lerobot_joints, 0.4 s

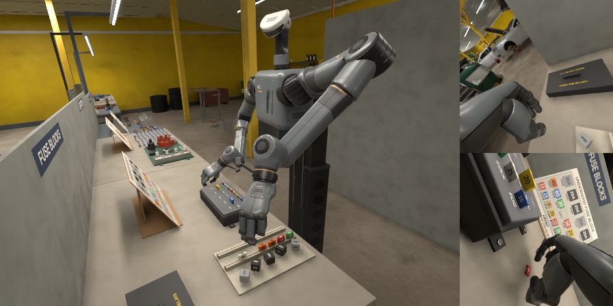R joints 1 51 -67 107 -41 -55 66, 410 -180 22, 33 -37 -87, 89 44 14, 17, tips 17 23 108, 26 69 109, 6 44 75, -13 40 67. L joints 58 119 -104 125 30 -41 110, 414 547 221, 1 0 -100, -64 -77 0, 20, tips 16 -28 124, 25 -65 125, 6 -65 125, -13 -41 67. Torso joints 805. Base. Camera 587 1027 626, -24 -91 -33, -96 28 -6
{"right_j1.pos": 1.3, "right_j2.pos": 50.9, "right_j3.pos": -66.9, "right_j4.pos": 107.5, "right_j5.pos": -40.8, "right_j6.pos": -55.5, "right_j7.pos": 65.6, "right_grip.pos": 17, "right_thumb_x.pos": 17.4, "right_thumb_y.pos": 23.4, "right_thumb_z.pos": 107.5, "right_index_x.pos": 26.0, "right_index_y.pos": 68.9, "right_index_z.pos": 109.2, "right_middle_x.pos": 5.6, "right_middle_y.pos": 43.9, "right_middle_z.pos": 74.7, "right_ring_x.pos": -13.1, "right_ring_y.pos": 40.2, "right_ring_z.pos": 66.5, "left_j1.pos": 57.7, "left_j2.pos": 118.9, "left_j3.pos": -104.0, "left_j4.pos": 125.0, "left_j5.pos": 30.3, "left_j6.pos": -41.2, "left_j7.pos": 110.4, "left_grip.pos": 21, "left_thumb_x.pos": 16.5, "left_thumb_y.pos": -28.4, "left_thumb_z.pos": 123.5, "left_index_x.pos": 25.1, "left_index_y.pos": -65.0, "left_index_z.pos": 124.6, "left_middle_x.pos": 5.6, "left_middle_y.pos": -65.0, "left_middle_z.pos": 124.8, "left_ring_x.pos": -13.1, "left_ring_y.pos": -40.6, "left_ring_z.pos": 66.6, "t1.pos": 804.6, "forward.pos": 0.0, "left.pos": 0.0, "turn_left.pos": 0.0}

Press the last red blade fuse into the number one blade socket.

{"right_j1.pos": 1.9, "right_j2.pos": 49.7, "right_j3.pos": -66.8, "right_j4.pos": 104.6, "right_j5.pos": -41.3, "right_j6.pos": -54.0, "right_j7.pos": 66.6, "right_grip.pos": 17, "right_thumb_x.pos": 17.1, "right_thumb_y.pos": 23.3, "right_thumb_z.pos": 107.8, "right_index_x.pos": 25.5, "right_index_y.pos": 69.1, "right_index_z.pos": 109.3, "right_middle_x.pos": 5.6, "right_middle_y.pos": 43.7, "right_middle_z.pos": 73.9, "right_ring_x.pos": -13.2, "right_ring_y.pos": 40.2, "right_ring_z.pos": 66.1, "left_j1.pos": 57.7, "left_j2.pos": 118.9, "left_j3.pos": -104.0, "left_j4.pos": 125.0, "left_j5.pos": 30.3, "left_j6.pos": -41.2, "left_j7.pos": 110.4, "left_grip.pos": 21, "left_thumb_x.pos": 16.6, "left_thumb_y.pos": -28.5, "left_thumb_z.pos": 123.6, "left_index_x.pos": 25.4, "left_index_y.pos": -65.7, "left_index_z.pos": 125.3, "left_middle_x.pos": 5.6, "left_middle_y.pos": -65.4, "left_middle_z.pos": 125.4, "left_ring_x.pos": -13.2, "left_ring_y.pos": -40.7, "left_ring_z.pos": 66.8, "t1.pos": 804.5, "forward.pos": 0.0, "left.pos": 0.0, "turn_left.pos": 0.0}
